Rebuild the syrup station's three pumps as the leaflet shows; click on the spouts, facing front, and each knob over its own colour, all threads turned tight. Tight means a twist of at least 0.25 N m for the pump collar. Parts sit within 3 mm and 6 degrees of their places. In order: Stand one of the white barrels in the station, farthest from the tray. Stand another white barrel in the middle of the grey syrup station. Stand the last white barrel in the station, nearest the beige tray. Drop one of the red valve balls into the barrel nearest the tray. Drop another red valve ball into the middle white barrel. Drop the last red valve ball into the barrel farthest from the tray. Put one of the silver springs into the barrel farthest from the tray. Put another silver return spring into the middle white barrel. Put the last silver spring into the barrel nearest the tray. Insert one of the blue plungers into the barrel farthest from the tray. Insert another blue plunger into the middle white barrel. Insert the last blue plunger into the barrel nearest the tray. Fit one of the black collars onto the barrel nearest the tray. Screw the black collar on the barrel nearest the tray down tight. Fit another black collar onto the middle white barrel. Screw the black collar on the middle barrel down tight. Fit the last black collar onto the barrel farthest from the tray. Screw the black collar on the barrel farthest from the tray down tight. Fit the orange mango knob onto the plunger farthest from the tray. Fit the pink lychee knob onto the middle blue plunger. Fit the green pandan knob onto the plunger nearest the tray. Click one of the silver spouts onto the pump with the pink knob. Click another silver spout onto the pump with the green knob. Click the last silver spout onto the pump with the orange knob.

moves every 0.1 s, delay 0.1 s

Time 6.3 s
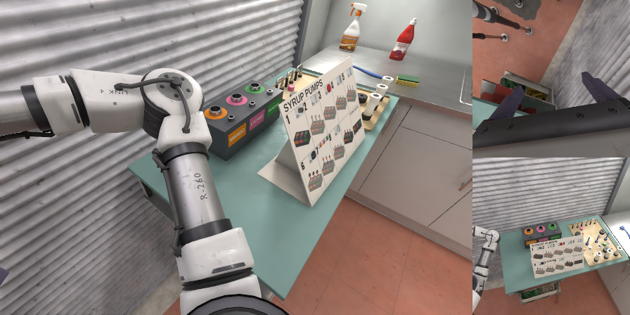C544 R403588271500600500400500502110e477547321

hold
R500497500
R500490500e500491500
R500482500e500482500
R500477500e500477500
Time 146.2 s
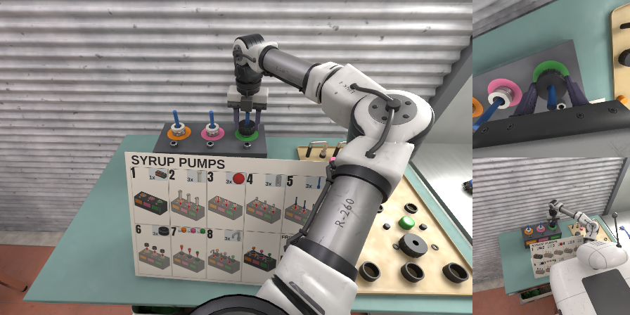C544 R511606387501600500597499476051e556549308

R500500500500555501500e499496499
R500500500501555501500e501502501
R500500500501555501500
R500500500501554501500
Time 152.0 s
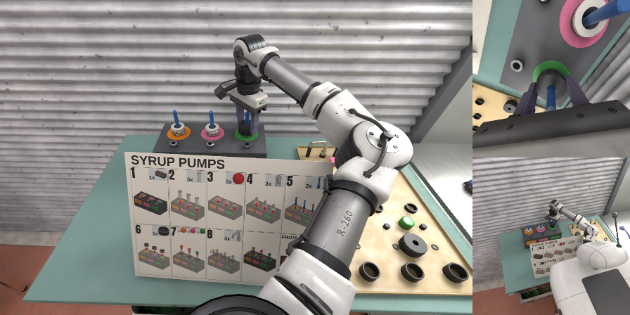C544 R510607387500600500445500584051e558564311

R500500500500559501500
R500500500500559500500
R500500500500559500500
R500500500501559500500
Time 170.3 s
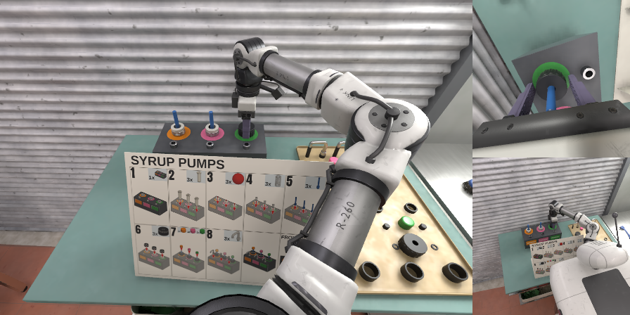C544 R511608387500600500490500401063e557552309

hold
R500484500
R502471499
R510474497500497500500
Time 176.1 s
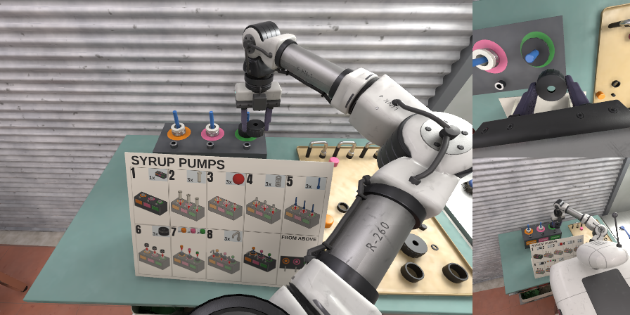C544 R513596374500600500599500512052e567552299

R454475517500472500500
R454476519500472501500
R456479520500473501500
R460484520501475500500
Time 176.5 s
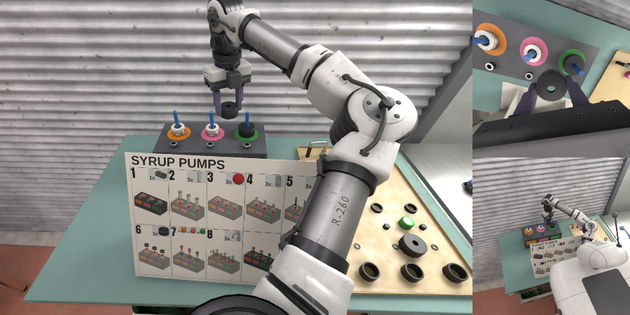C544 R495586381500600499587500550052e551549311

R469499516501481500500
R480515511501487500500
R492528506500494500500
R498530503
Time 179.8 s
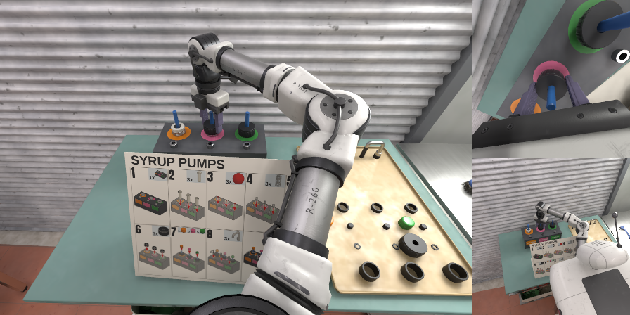C544 R483606387500600500567500426052e542554319

R499500500500557500500
R499500500500557500500
R499500500500557500500
R499500500500553500500
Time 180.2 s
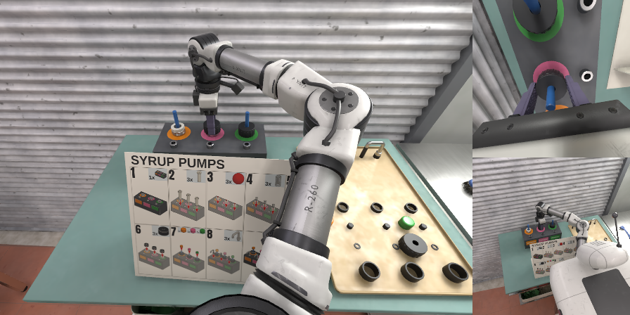C544 R483606387500600500493500400052e541551318

R499500500500534500500
R499500501500514500500
hold
hold
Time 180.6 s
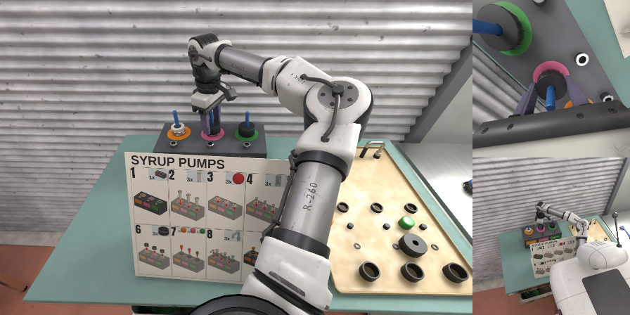C544 R483606387500600500453500412052e541548317

R499500501500500500510
R499500501500500500509
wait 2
R500500500
R500500499
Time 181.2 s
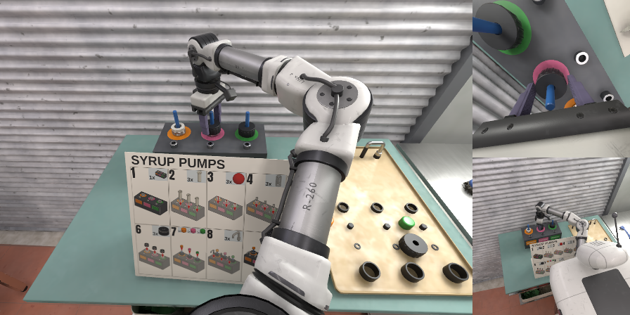C544 R483606387500600500453500412061e541548317

R500500499500496500500
R500500499500477500500
R501500500500456500500
R501500500500444500500
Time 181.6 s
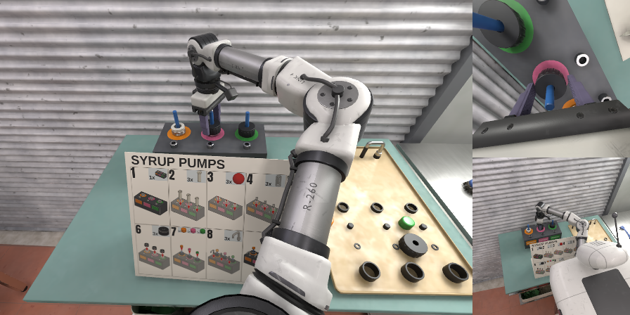C544 R483606387500600500464500407061e541549317

R501500500500442500500
R500500500500442500500
R500500500500442500500
R500500500500442500500
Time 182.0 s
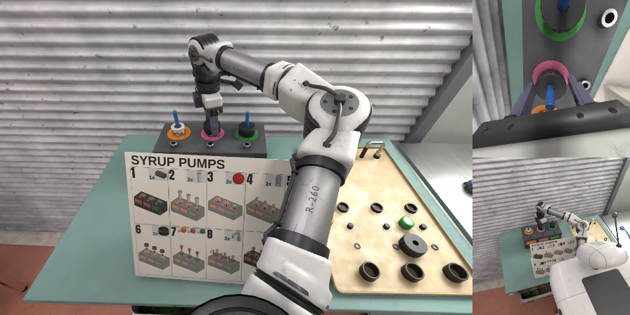C544 R483606387500600500542500409061e542552318

R500500500500442500500
R500500500500441500500
R500500500500441500500
R500501500501442500500
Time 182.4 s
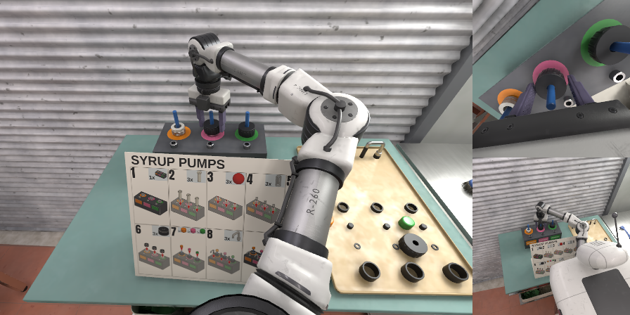C544 R483606387500600500595500470061e543556319

R500500500501442500500
R500500500500442499500
R500500500500442499500
R500500500500442500500
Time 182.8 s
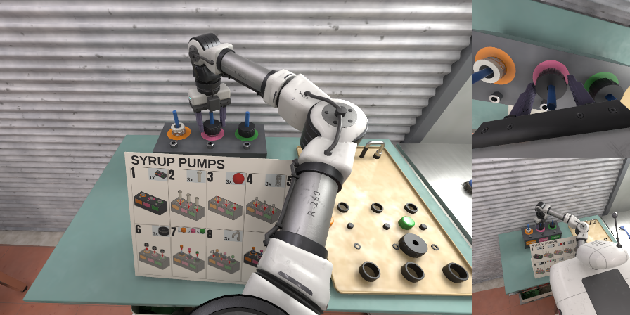C544 R483606387500600500587500550061e543559320

R501500500500442500500
R500500500500442500500
R499500500500441500500
R500500500500441500500
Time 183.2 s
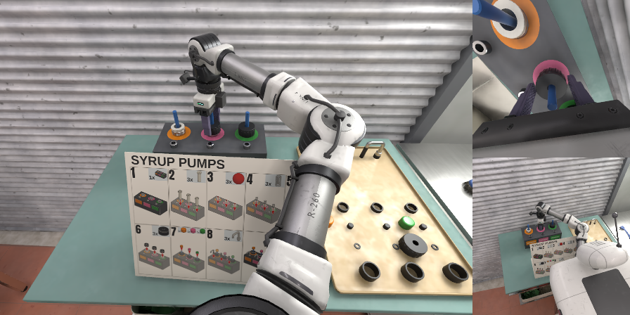C544 R483606387500600500523500597061e543561320

R501500500500446499500
R500500500500465500500
R499500500500486500500
hold
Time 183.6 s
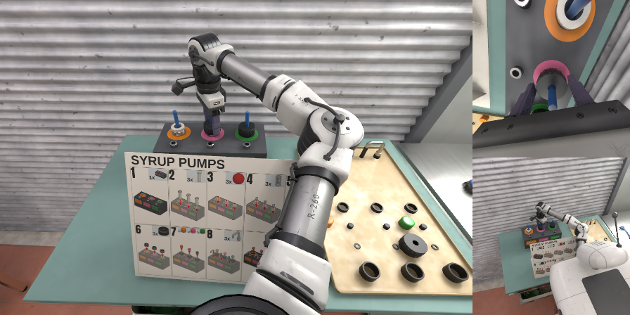C544 R483606387500600500454500589061e543563321

R500500500500500500460
R500500500500500500460
R500500500500500500460
R500500500500500500460
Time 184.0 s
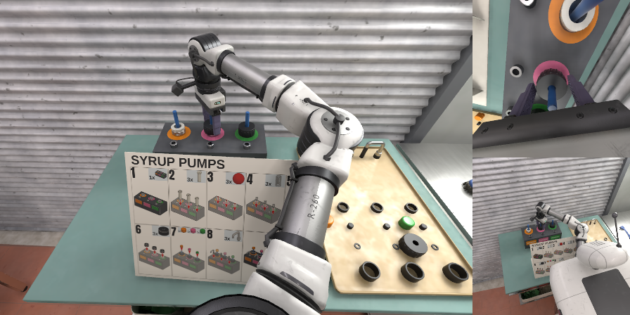C544 R483606387500600500452500588055e543563321

R500500500500500500490
R500500500499500500490
R500500500500504500490
R501500500500523500500
R501500500499545500500e499498500
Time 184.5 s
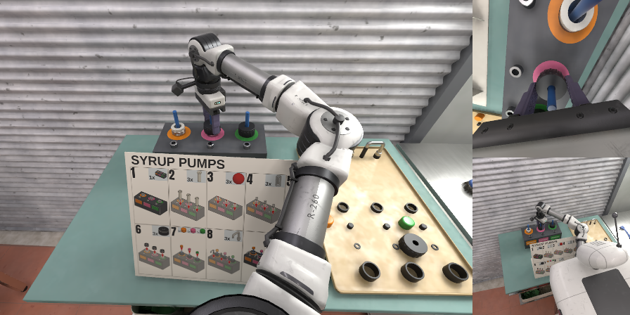C544 R483606387500600501453499588051e543563321

R500500500500557500500
R500500500500559500500
R500500500500559500500
R500500500500559500500
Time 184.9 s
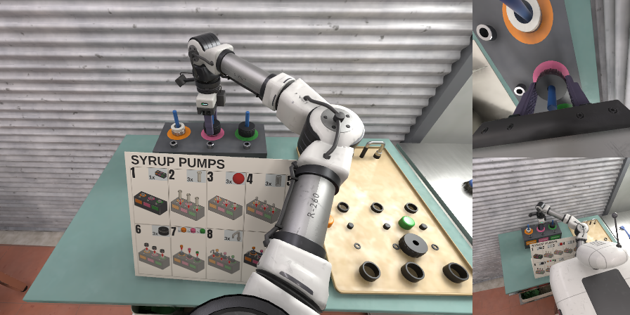C544 R483606387500600500522499598051e543561320

R500500500500559501500
R500500499500559501500
R500500499500559501500e501497499
R500500499500559501500
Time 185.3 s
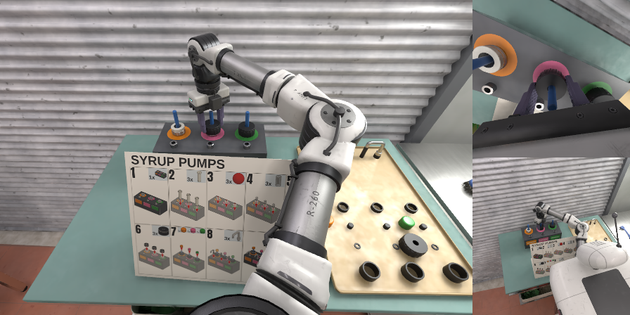C544 R483606387500600500587499549051e543558320

R500500499500558501500
R500500499500558501500
R500500499500559501500
R500500499500559501500
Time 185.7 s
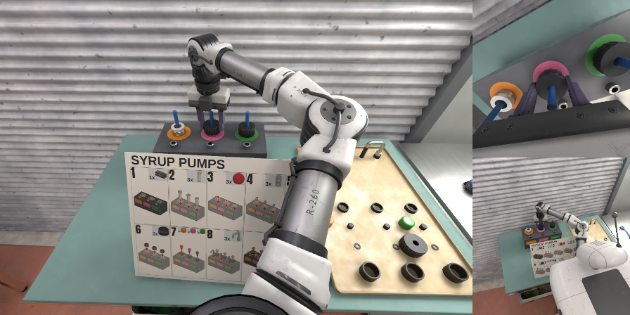C544 R483607387501600500595499469051e542556319

R500500499501559501500
R500500499501559501500
R500500499501559501500
R499500500501559501500
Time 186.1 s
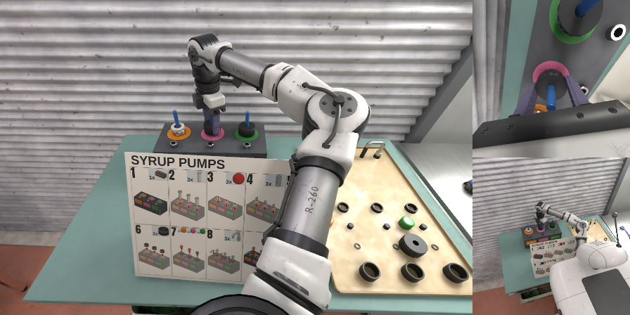C544 R483607387501600500541499409051e542553318

R499500500501559501500e500494498
R499500500501555500500
R500500500501536500500
hold
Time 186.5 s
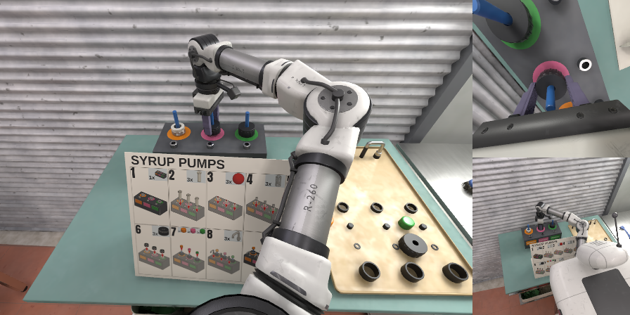C544 R483607387500600499461500408051e541550318

hold
R499500500501500500500
hold
R499500500501500500510
R500500500501500500509
hold
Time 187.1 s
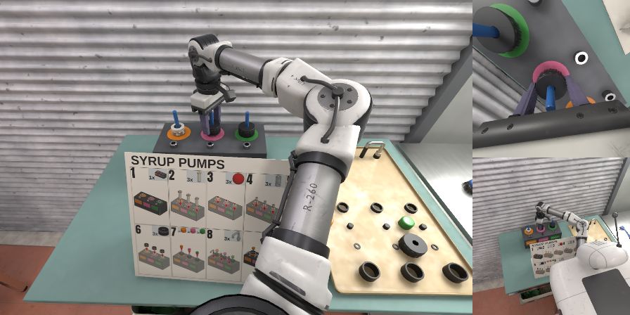C544 R483607387500600500450500414051e541549318

hold
hold
R500500500
R500500500500496500500
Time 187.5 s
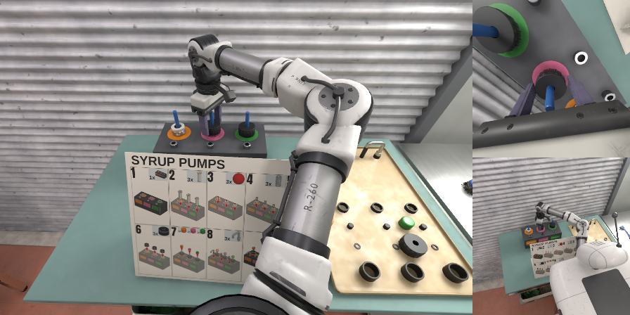C544 R483607387500600500450500414060e541549317

R500500500500477500500
R500500500500456500500
R500500500500444500500
R501500500500441500500
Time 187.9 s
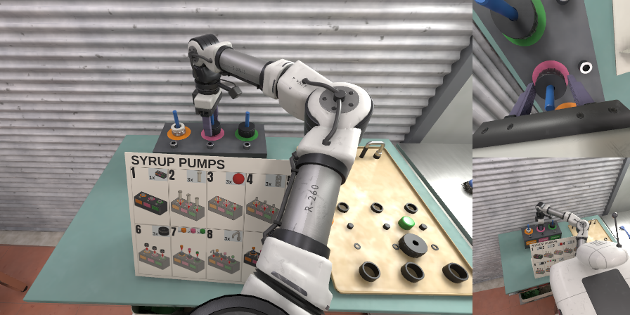C544 R483607387500600500488500401060e542550318

R500500500500441500500
R500501500500441499500
R500500500500441499500
R500500500500441500500
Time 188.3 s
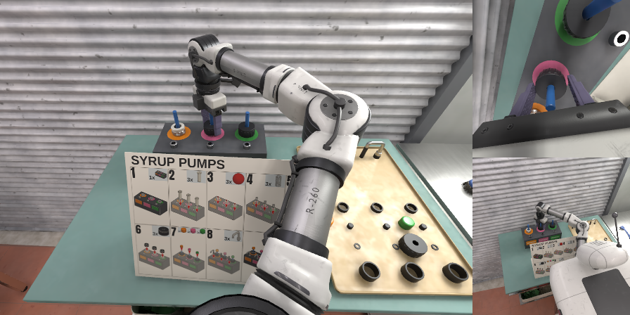C544 R483607387500600500566500425060e542554319

R500500500500441500500
R500500501500441500500
R500500500500441500500
R500500500500442500500
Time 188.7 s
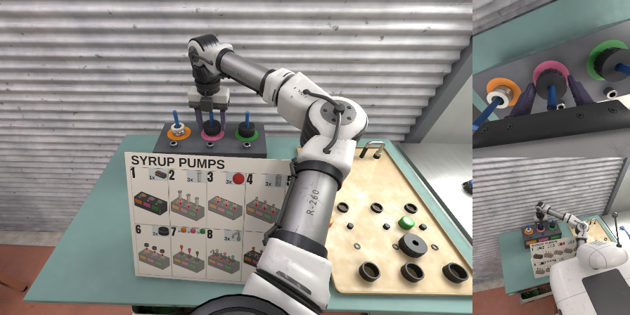C544 R483607387500600500600500499060e543557320

R501500500500442500500
R500500500500441500500
R500500500500441500500
R500501500500441500500
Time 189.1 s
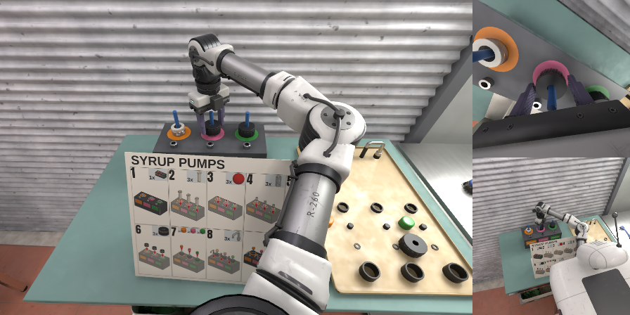C544 R483607387500600500569500573060e543560320

R500500500500441500500
R500500500500441500500
R500500500500441500500
R500500500500445500500
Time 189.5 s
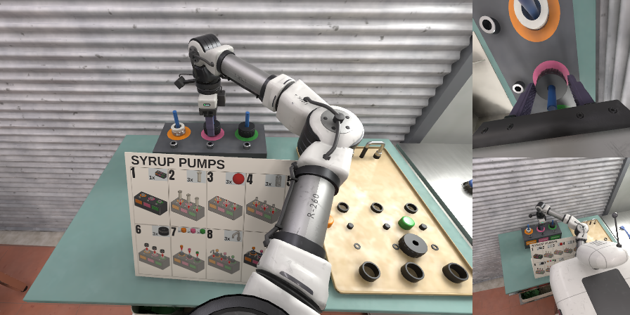C544 R483607387500600500492500600060e543562321

R500500500500464500500
hold
hold
R500500500500500500460
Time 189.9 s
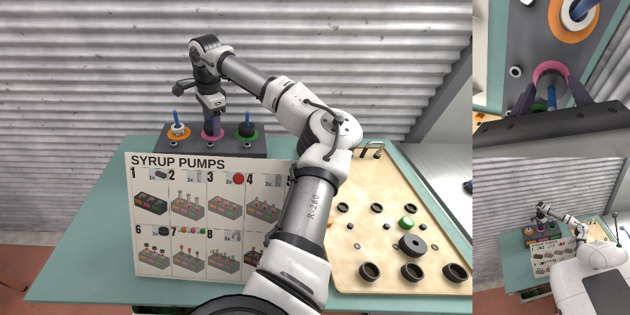C544 R483607387500600500452500587060e543563321

R500500500500500500460
R500500500500500500460
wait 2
R500500500500500500490
R500500500500504500490
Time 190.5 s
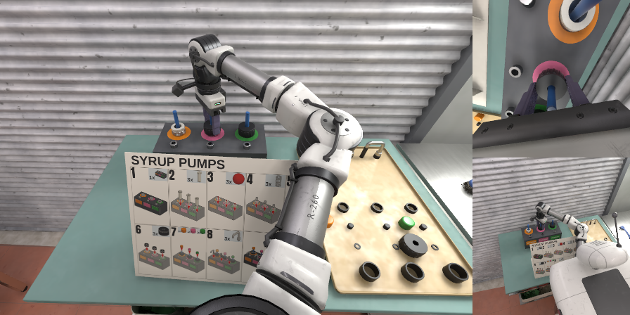C544 R483607387500600500452500588051e543563321

R500500500500523500490
R500500500500545500500
R500500500500556500500
R500500500500559500500e499497500
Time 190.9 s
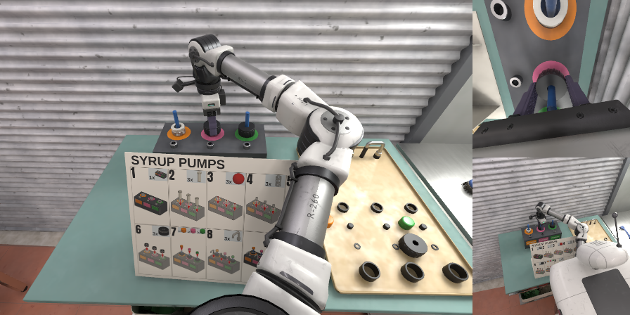C544 R483607387500600500491500600051e543562321

R500500500500559500500
R500500500500559500500
R500500500500559500500
R500500500500559500500
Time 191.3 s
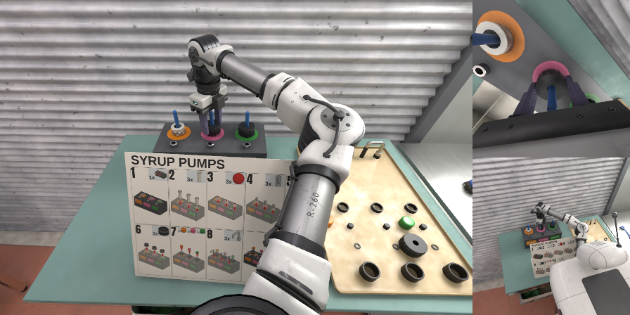C544 R483607387500600500568500574051e543561320

R500500500500559500500
R500500500500559500500
R500500500500559501500
R500500500500559501500
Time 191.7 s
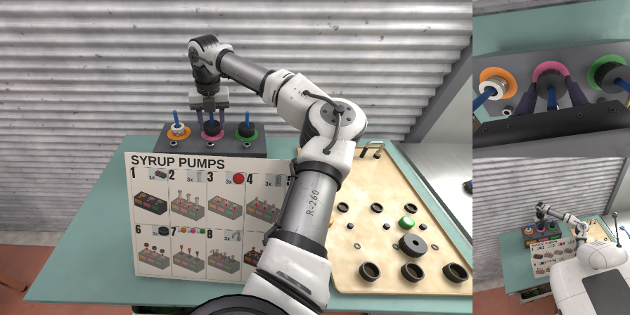C544 R483607387500600500600500499051e543558320

R500500500500559500500e501497498
R500500500501559500500
R500500500501559501500
R500500500501559501500
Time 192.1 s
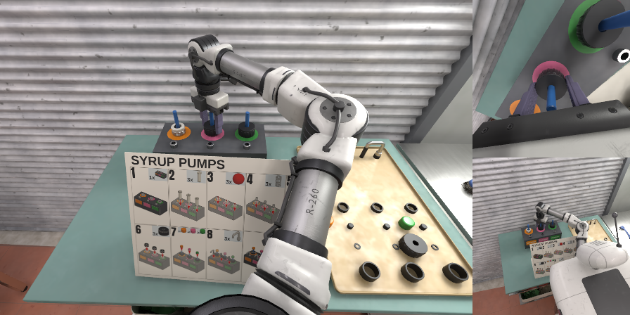C544 R483607387500600500567500426051e542556319

R500500500501559500500
R500500500501559500500
R500500500501559500500
R500500500501555500500
